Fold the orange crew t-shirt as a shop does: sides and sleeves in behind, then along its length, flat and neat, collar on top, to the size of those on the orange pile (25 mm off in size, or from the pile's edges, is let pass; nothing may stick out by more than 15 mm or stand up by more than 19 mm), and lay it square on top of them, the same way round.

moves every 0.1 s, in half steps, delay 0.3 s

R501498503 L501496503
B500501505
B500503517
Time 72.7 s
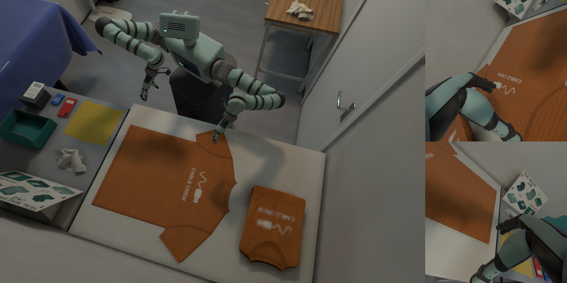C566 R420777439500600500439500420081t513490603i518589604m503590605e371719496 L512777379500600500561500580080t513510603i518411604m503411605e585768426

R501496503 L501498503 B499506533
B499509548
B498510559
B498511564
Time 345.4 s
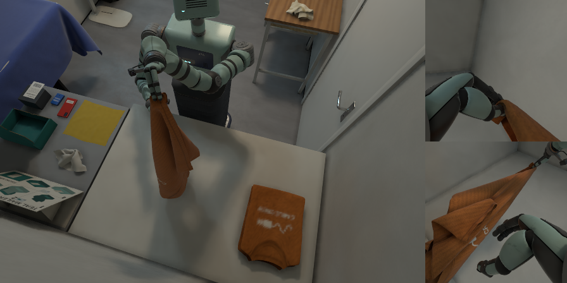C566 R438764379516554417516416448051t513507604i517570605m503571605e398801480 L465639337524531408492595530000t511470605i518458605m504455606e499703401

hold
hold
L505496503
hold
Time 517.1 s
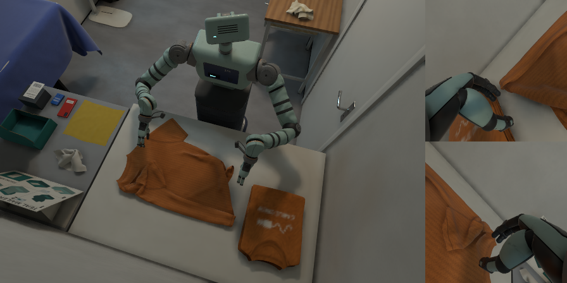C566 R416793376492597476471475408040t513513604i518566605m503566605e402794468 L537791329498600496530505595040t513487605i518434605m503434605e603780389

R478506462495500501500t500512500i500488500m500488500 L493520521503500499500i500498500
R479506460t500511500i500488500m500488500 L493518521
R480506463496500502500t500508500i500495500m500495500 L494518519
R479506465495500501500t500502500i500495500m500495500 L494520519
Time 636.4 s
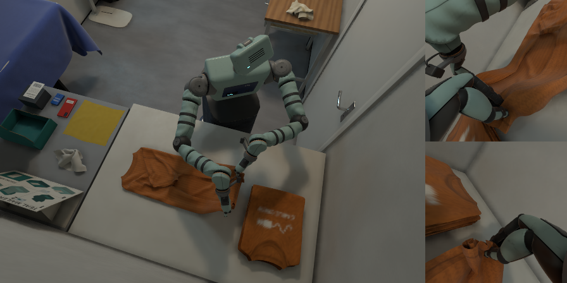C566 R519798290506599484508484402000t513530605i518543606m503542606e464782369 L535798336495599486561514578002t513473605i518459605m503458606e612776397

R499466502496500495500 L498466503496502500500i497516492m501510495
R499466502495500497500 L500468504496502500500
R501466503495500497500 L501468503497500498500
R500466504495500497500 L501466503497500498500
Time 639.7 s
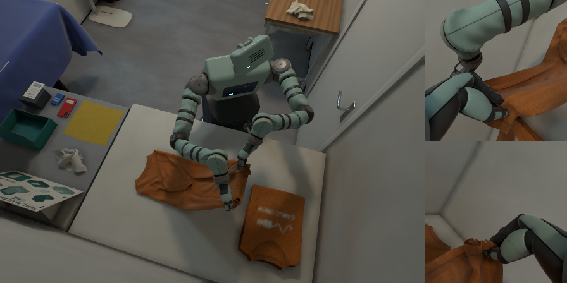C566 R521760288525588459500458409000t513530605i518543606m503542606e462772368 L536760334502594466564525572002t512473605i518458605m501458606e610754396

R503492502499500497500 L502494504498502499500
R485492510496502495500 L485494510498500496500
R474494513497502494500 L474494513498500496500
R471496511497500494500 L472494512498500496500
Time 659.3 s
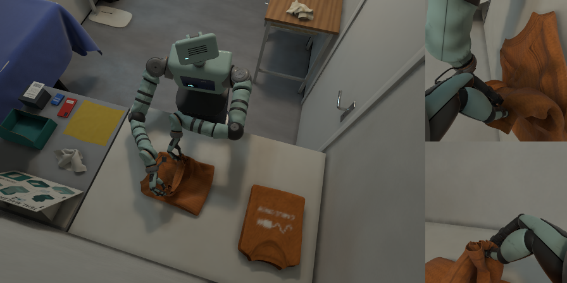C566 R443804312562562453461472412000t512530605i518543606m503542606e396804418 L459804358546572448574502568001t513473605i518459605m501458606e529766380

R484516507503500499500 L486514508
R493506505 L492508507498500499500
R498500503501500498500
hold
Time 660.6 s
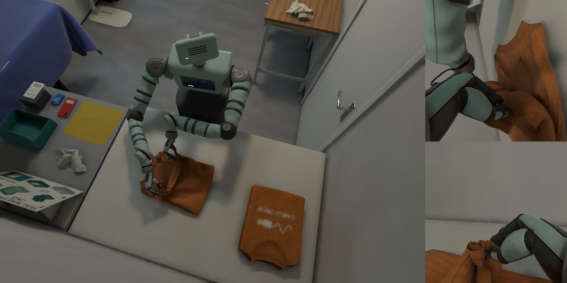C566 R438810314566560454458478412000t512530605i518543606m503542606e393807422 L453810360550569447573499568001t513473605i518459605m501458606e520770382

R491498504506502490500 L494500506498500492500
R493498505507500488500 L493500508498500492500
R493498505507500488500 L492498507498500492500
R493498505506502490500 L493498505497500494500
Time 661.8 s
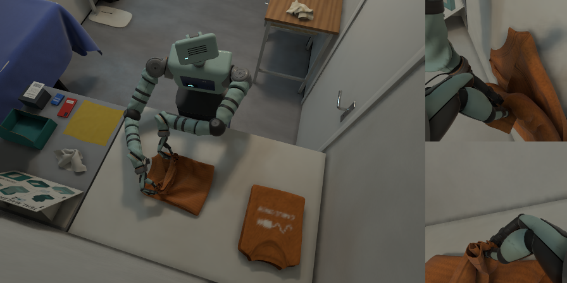C566 R432811315579547461454503411000t512530605i518542606m503542606e389805424 L447811362562555443573489568001t513473605i518459605m501459606e507770387

R493504505507500488500 L492504507497500489500
R491504504506500485500 L493504508496500491500
R490506506506500485500 L493504508498500492500
R490506506507500488500 L491506508498500492500
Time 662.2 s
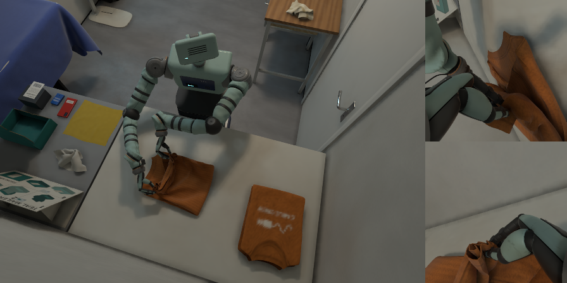C566 R429812316584540463455513412000t512530605i518542606m503542606e387805425 L444812363566548442571485569001t513473605i518459605m501459606e503771390

R490504506507500488500 L492504507496500491500
R493504505504500489500 L493504508496500491500
R496500502502500492500 L497500505
R501496503
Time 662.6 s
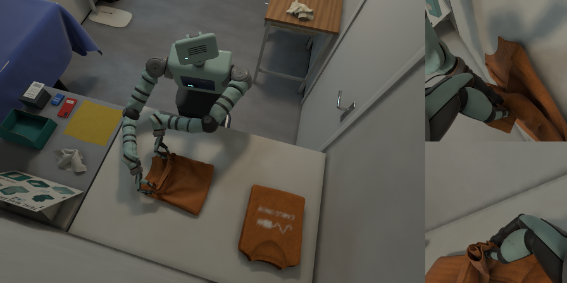C566 R427814317588533465457522413000t512530605i518542606m503542606e387806425 L442814364569541441570481569001t513473605i518459605m501459606e498772393

L503496502
hold
hold
hold
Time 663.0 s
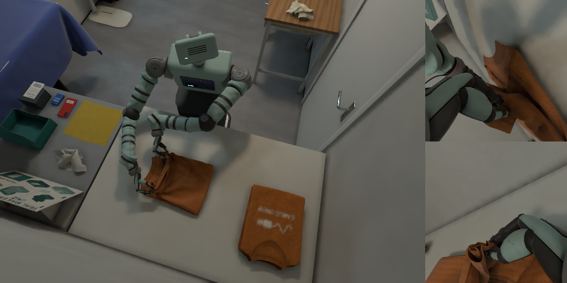C566 R425815317590528466458527413000t512530605i518542606m503542606e387807426 L440815364571537440569480569001t513473605i518459605m501459606e496773395

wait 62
R498500503 L500500504501500498500
R495502504500498500500 L497504505
R495504504503498499500 L494506506
R495504504503498499500 L493506508
R493502505501498498500 L494506506
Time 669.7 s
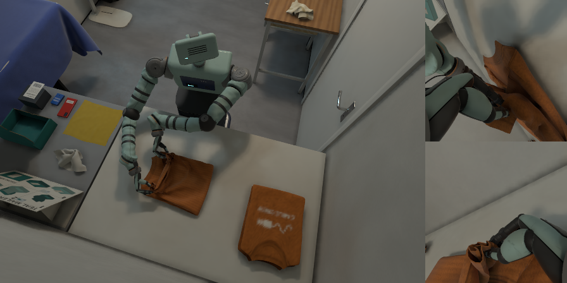C566 R425815317590528466458527413000t512530605i518542606m503542606e387807426 L440815364571537440569479569001t513473605i518459605m501459606e495773395

R493502505 L496506507
R494504503503498499500 L496504507
R494504503 L496504507
R494502506501498498500 L494506506
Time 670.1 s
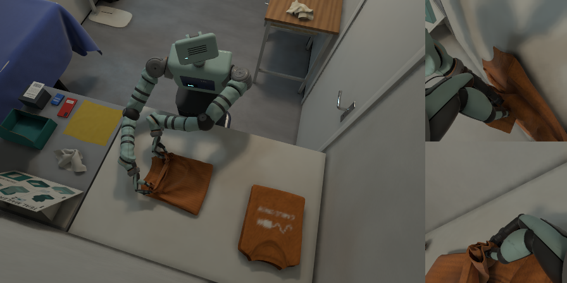C566 R423817318591528468460528413000t512530605i518542606m503542606e387807426 L439817365571537441569479569001t513473605i518459605m502459606e493775397

R494502506 L494504506
R498500503
L502498504
hold
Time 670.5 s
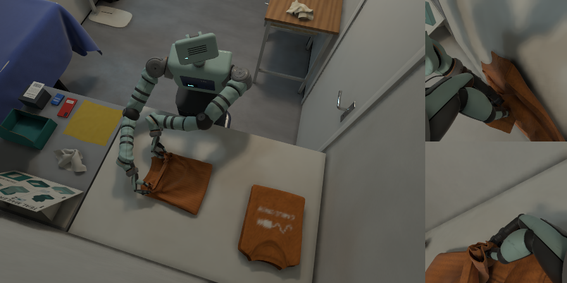C566 R421818318591527469462530413000t512530605i518542606m503542606e387807426 L437819366571537441569479569001t513473605i518459605m502459606e492776398

hold
hold
hold
hold
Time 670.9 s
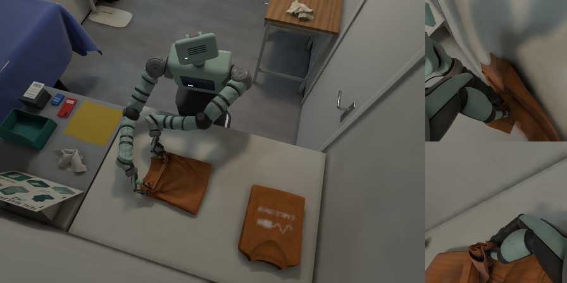C566 R421819318591527470462530412000t512530605i518542606m503542606e387807426 L436820367571537440569479569001t513473605i518459605m502459606e491776399

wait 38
R500496500500498500500t503522491i498485493m500493496 L502496504t502476491i498513494m502506497
R497494498t502507497i500499499m500505499 L503494506499500502500t500490496i500499499m501496499
R496492495t501489500i500518501m500516500 L501494510t499508499i500481502m501481501
R493490496t501481499i500523500m501524499 L499496513t499516499i499475500m501475500
R492490498t501478500i499523499m501522499 L498496515t499520499i499475498m501479499
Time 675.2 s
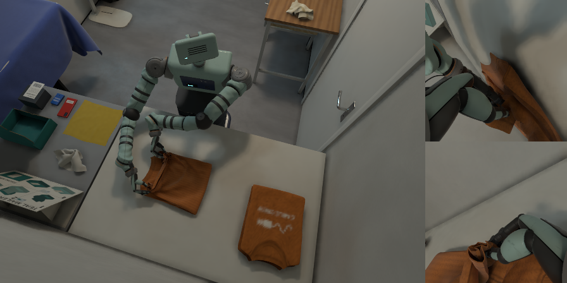C566 R420819318592527471463530412000t512530605i518542606m503543606e387807426 L436820367571537440569479569002t514473605i519459605m502459606e491776399

R491492499t500487500m500513500 L496494514t500513500i499486498m501488499
R489492503t500495500m500505500 L493494512501502503500t500505500i500495500
R487492506501500503500i500502500 L491492508502502504500
R487492506 L492490507504502505500e499508502
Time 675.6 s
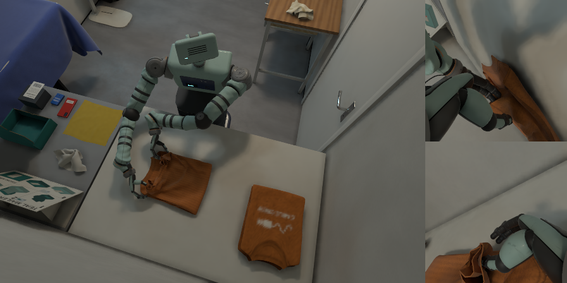C566 R418818317592527471463530412041t513512604i518565606m504566605e387806425 L435819369571537440569479569040t513487604i518434605m503435605e491776400

R485492505501500503500 L492490507505502507500i500501500e502514501
R484490507502500504500i500499500m500499500 L492490507504502509500
R483488509501500505500 L491488508504504509500
R483488509501500505500 L491486508504504509500
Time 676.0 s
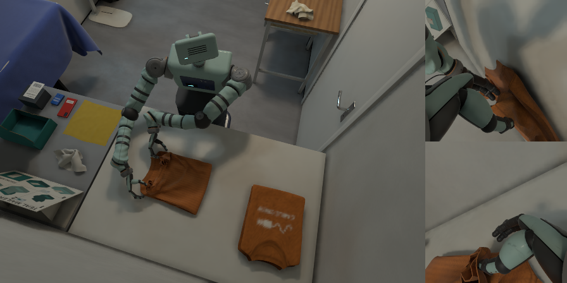C566 R415817317591528471463530412046t513510604i518569605m503569605e386805425 L433819370569540440570480568045t513490604i518431606m503432605e490777400

R483488509501500505500 L491484508504502509500
R483488509501500505500 L491486508505502507500
R484486507501500505500 L491486508505504507500e498480496
R490482506499500509500 L496482507503504511500e502472492
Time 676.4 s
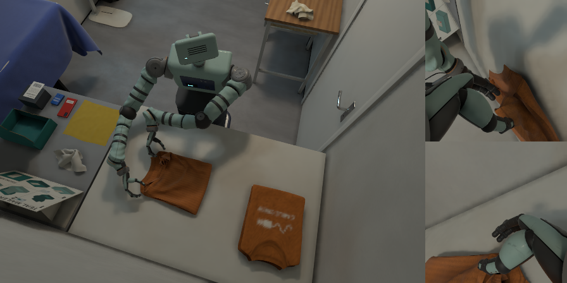C566 R411816319590532471462530413045t513510604i518568605m503568605e383803426 L430817372564548440574483566045t513490604i518432606m503432605e490777400

R496478507499500513500 L500478504505502512500e509476489
R498474508498502515500 L502476504506500513500e509476489
R499478506498502515500 L501478505505500512500e509478489
R495476504498500515500 L502478504505500512500e510476490
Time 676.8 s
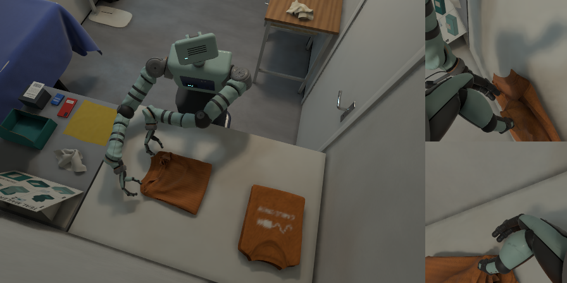C566 R407813320588537471460528413045t513510604i518568605m503568605e381801427 L427814373559554440576486563045t513490604i518432606m503432605e490773399

R495476504498500515500 L502480504507502511500e510478490
R497476505498500515500 L502478504507502511500
R499478506498500515500 L501480505505500512500
R499476506498500515500 L502478504505500512500
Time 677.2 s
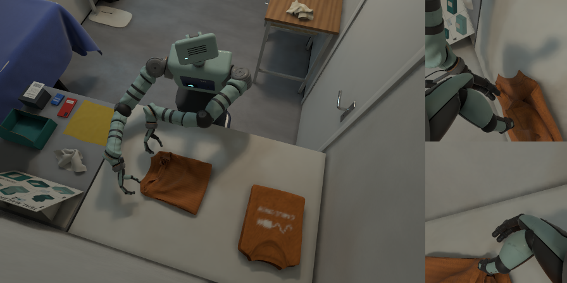C566 R406809320583547470456522413045t513510604i518568605m503568605e378798427 L427810374554562443578490562045t513490604i518432606m503432605e492767396

R497476505498500515500 L502478504505502512500
R498478503498500515500 L502478504505502512500
R498480503498500515500 L500480504506500510500
R500484504 L501486503503500506500
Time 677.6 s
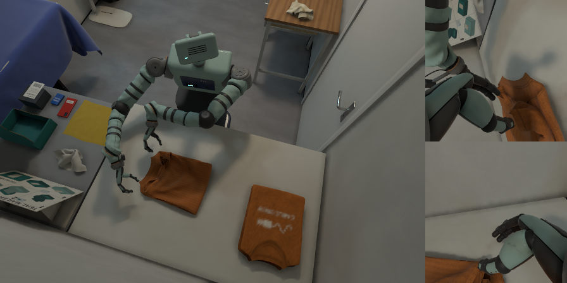C566 R404805321577556469454516413045t513510604i518568605m503568605e376794428 L427806374547569445579494561045t513490604i518432606m503432605e495764394

hold
hold
R503496502499500502500
hold
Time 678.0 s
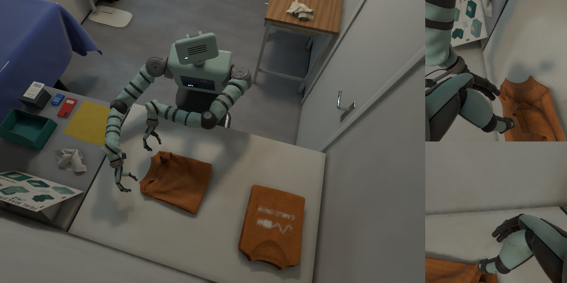C566 R403803321572562469452511413045t513510604i518568605m503568605e374792428 L426803375543573447580497560045t513490604i518432606m503432605e498763392

hold
R511494509498492508500t500498500i500503500m500503500 L523494497503492506500t500503500i500497500m500497500
R519490515497486517500t500492500i500508500m500509500 L540492491504486514500t500507500i500492500m500492500
R522488517496484519500t500487500i500514500m500514500 L548490488504486514500t500507500m500493500
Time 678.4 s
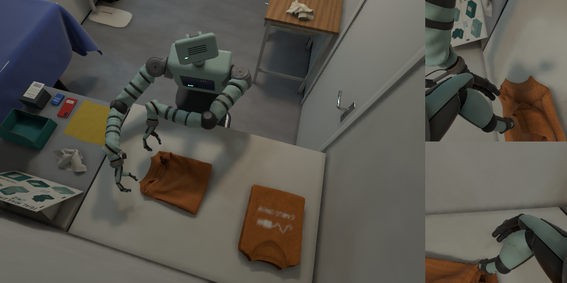C566 R404803321572562468452511413045t513510604i518568605m503568605e374792428 L426804374543573447580497560045t513490604i518432606m503432605e498763392

R522490517496484519500t500485500i500514500m500515500 L548490488504484514500
R522490517496484519500i500510500 L545490489504484514500
R522488517496482519500 L545488489502484513500
R522490517498482520500 L545490489504484514500
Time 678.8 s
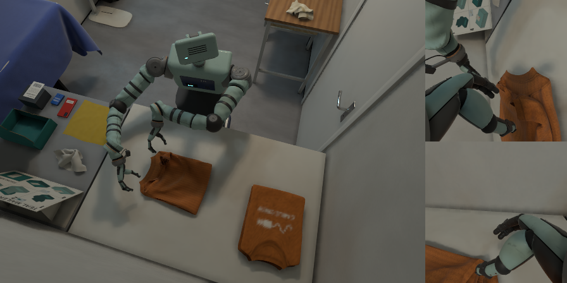C566 R407802324567569474460504408065t513501605i518579606m503578606e373791428 L434803372540578453574503567058t513496605i518425606m503425605e504762388

R522490517496484519500 L546490487504484514500
R522490517496484519500 L548490488505484512500
R522490517496484519500 L547488490505484512500
R522490517495484520500 L545490489504484514500
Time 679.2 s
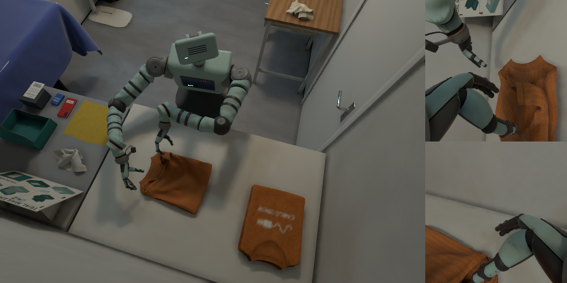C566 R411801327560577480471497404080t513493604i518586605m503586606e373789428 L442801370537583458566508575059t513497605i518424606m503425605e513761384

R522490517495484520500 L545490489504484514500
R522490517496482519500 L545490489504484514500
R522490517499482518500 L544490488504484514500
R525492517502484517500 L537498487505486512500
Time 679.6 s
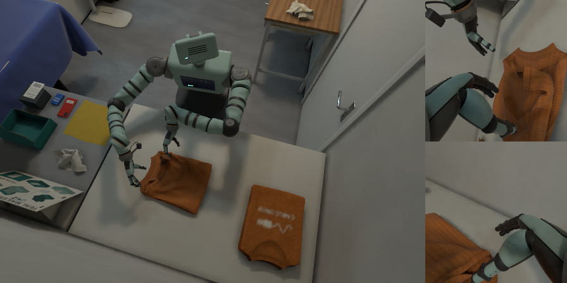C566 R415800331550585483484490402080t513493604i518586605m503586606e372788428 L452800367533588465555512582059t513497605i518424606m503424605e523760381

R528496519504484516500 L531506486507488508500
R528498519507482516500 L528508484507488508500
R527496518508482514500 L526508483506486510500
R528496519508484514500 L528510484506486510500
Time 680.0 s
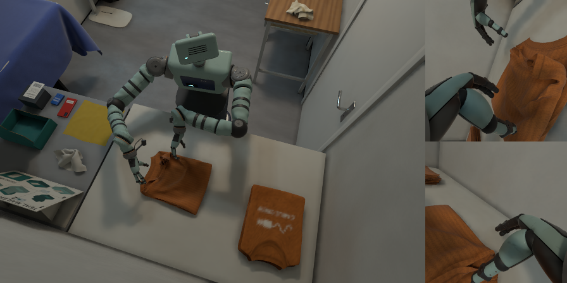C566 R420799335538592489500489401080t513493604i518586605m503586606e372785427 L462800364526593473543514589059t513497605i518424606m503424605e532759379

R528496519507484516500 L528508484506488510500
R527496520507482516500 L528508484507488511500
R527496520508482514500 L528508484507488511500
R527498518508484514500 L528510484507488508500
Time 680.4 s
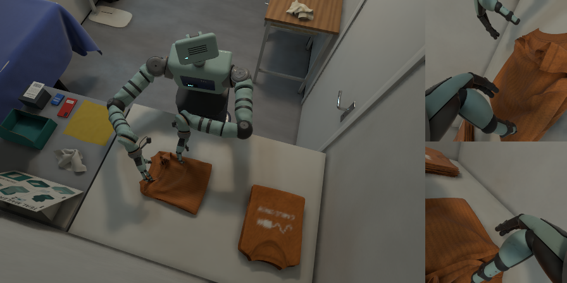C566 R425799339529596499514495401080t513493604i518586605m503586606e374782424 L467802360522595480533512594059t513497605i518424606m503424605e539761379

R527498518509484517500 L526508483507488508500
R528496519507482516500 L526510483506488510500
R527498520507482516500 L528508484506486510500
R527498520507484516500 L527508485507486511500
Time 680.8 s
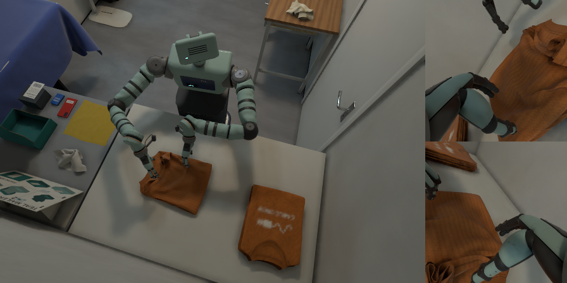C566 R431799343517598508526503404080t513493604i518586605m503586606e377779420 L473805356516598487523509597059t513497605i518424606m503424605e546764379

R528496519508484514500 L527508485506488510500
R528498519508482514500 L527510485506488510500
R526498519507482516500 L528510484506488510500
R527498520507484516500 L526510483507488511500
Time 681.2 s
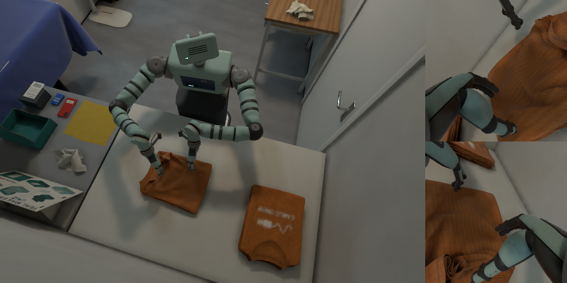C566 R436800347504599515538512408080t513493604i518586605m503586606e380776417 L478808352509599494513505599059t513497605i518424606m503424605e552766380

R526500519508486514500 L525510484506488510500
R520512518507490508500 L516522493
R513526517 L504534500502498501500
R510534515502500501500 L499540502
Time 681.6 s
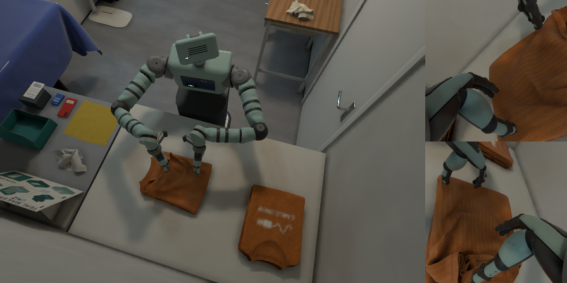C566 R442800351490597520547523415080t513493604i518586605m503586606e385772413 L484811348501600499503501600059t513497605i518424606m503424605e558769381

R510534515 L499540502
R512532516502500501500 L501540503
R512530516 L501536503
R507518508502500501500 L501522503
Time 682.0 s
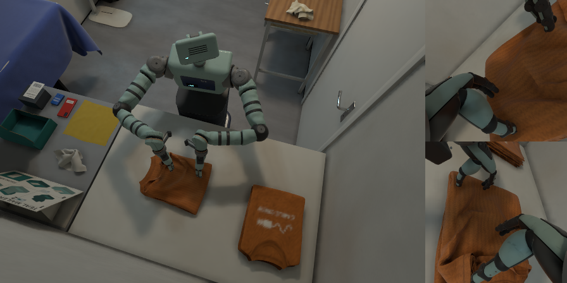C566 R445806354487596523549526417080t513493604i518586605m503586606e386774412 L485819347500600501501499600060t513497605i518424606m503424605e560773382

R502504504
hold
hold
hold
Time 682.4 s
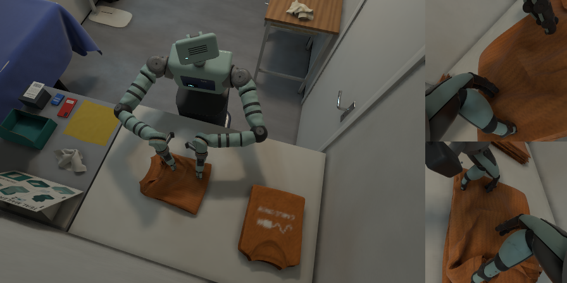C566 R447812356486596524549528417080t513493604i518586605m503586606e387778413 L485826347500600501501499600059t513497605i518424606m503424605e560778383

hold
R498498503 L499498502
L496498502
R499496502
L501496503
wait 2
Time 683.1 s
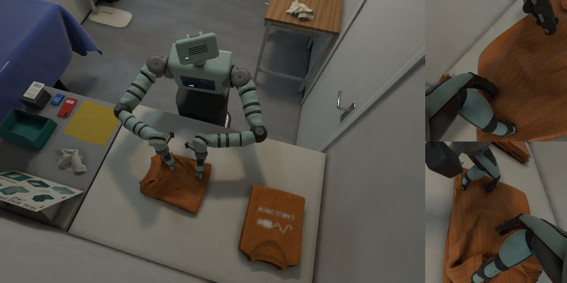C566 R446812356486596524549528417080t513493604i518586605m503586606e386778413 L485826347500600501501499600059t513497605i518424606m503424605e560778382

L501500503
L499502502t501501500
L499502502
L501502503
L501502503
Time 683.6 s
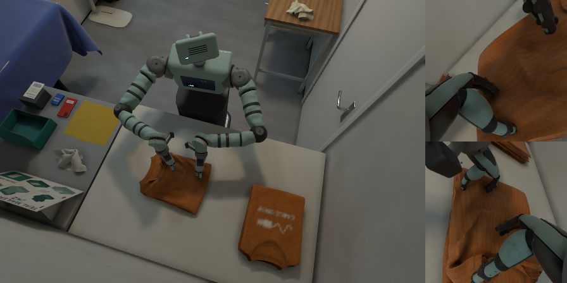C566 R446812356486596524549528417080t513493604i518586605m503586606e386778413 L485826347500600501501499600059t513497605i518424606m503424605e560778383

hold
L499500502
L499502502
hold
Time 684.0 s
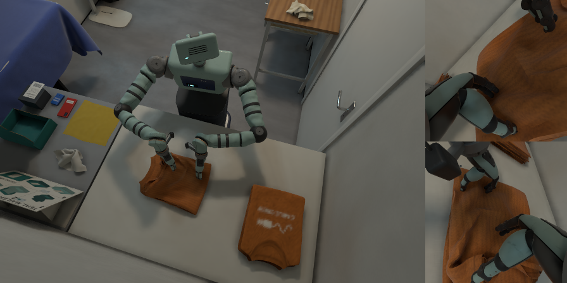C566 R446812356486596524549528417080t513493604i518586605m503586606e386778413 L485827347500600501501499600060t513497604i518424606m503424605e560779383

L501500503
hold
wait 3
Lm501500501
hold
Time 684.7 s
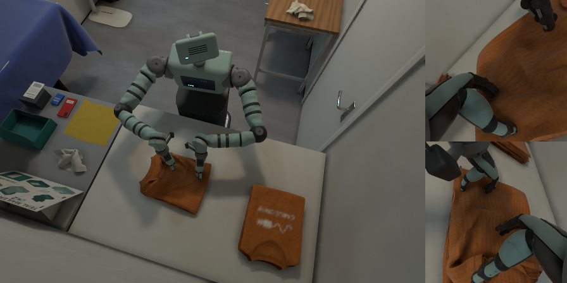C566 R446812356486596524549528417080t513493604i518586605m503586606e387778413 L485827347500600501501499600060t513497604i518424606m503424605e560779383

Lt500500499
Lt500500499i500500499
L499502502t499500500m500499500
Lt500500501
hold
L501500503i500500501
R501498503
R499502506
R494506510
R493508512
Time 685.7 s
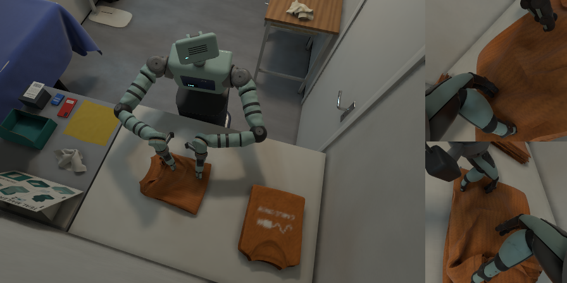C566 R446812356486596524549528417080t513493604i518586605m503586606e387778413 L485827347500600501501499600060t513497605i518424605m503424605e560779383

R493510512502500501500 Lm500500499
R493510512
R493510512
R493510512
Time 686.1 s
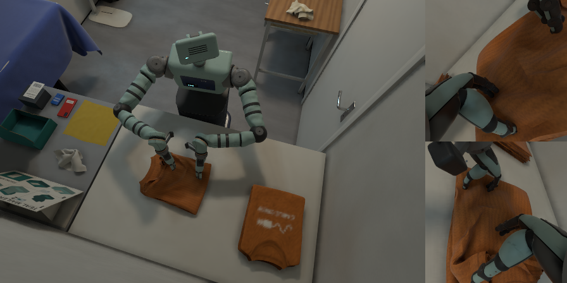C566 R445814358486596524549528417080t513493604i518586605m503586606e385779414 L485827348500600501501499600060t513497605i518424606m503424605e560779383

R493508512502500501500 Lm500500501
R494504515
R494500515
R491498516 Lt500500499i500500499
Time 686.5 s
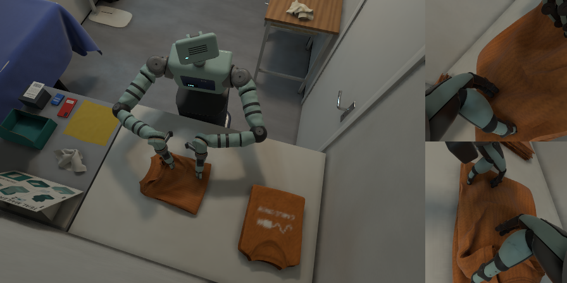C566 R444816360485596525549529418080t513493604i518586605m503586606e383780416 L485827347500600501501499600060t513497605i518424606m503424604e560779383

R491496516
R491496516
R491496516
R493498517 Lt501500500
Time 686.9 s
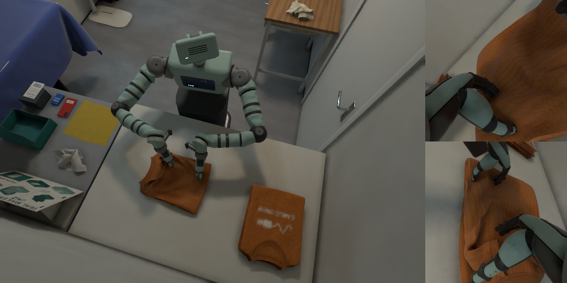C566 R442818363485596525549529418080t513493604i518586605m503586606e381781417 L485827348500600501501499600060t513497605i518424605m503424605e560779383

R493498517 Lt501500501i500500501
R491496516
R491496516
R491498516 Lm501500500
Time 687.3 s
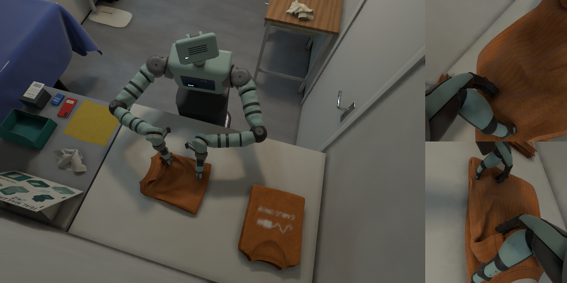C566 R440818367485596525549529418080t513493604i518586605m503586606e378780420 L485827348500600501501499600060t513497604i518424605m503424605e560779383

R493498517
R494498515
R491498516
R491498516 L499502502
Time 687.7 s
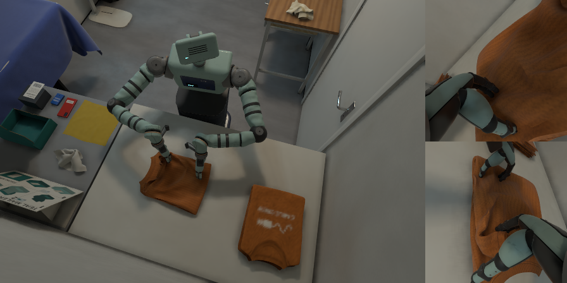C566 R438817370485596525549529418080t513493604i518586605m503586606e375780422 L485827348500600501501499600060t513497605i518424606m503424605e560779383

R491496516 Lm500500501
R491498516
R491498516
R491498516 Li499501499
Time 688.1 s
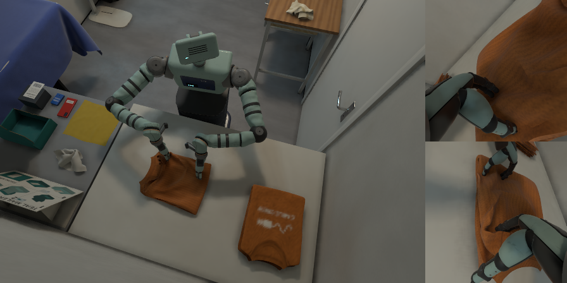C566 R436818373485596525549529418080t513493604i518586605m503586606e372780425 L485827347500600501501499600060t513497605i518424606m504424605e560779383

R491498516
R491498516e492508509 Lm499499500
R491498516 L501500503
R491498516 Li501499501
